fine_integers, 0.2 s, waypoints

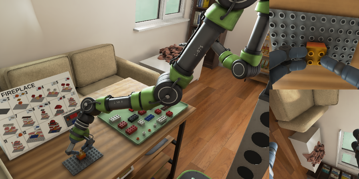R 538 -411 269, 84 -23 -50, 51 -4 86, 126, tips 0 -75 146, 12 74 147, -12 74 147. L 464 533 28, -1 4 -100, -2 100 4, 20, tips 0 18 127, 12 -19 129, -12 -19 129. Base. Camera -146 858 751, 58 -64 -50, -72 -69 4
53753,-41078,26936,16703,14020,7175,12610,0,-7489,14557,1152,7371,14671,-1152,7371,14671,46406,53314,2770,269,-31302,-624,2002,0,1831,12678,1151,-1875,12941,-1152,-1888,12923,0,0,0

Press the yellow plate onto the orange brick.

53799,-41037,26940,16754,14045,7167,12610,0,-7483,14560,1151,7360,14675,-1152,7360,14675,46328,53148,2478,231,-31272,-460,1660,0,1743,12810,1151,-1630,12909,-1151,-1730,12926,55,-65,0
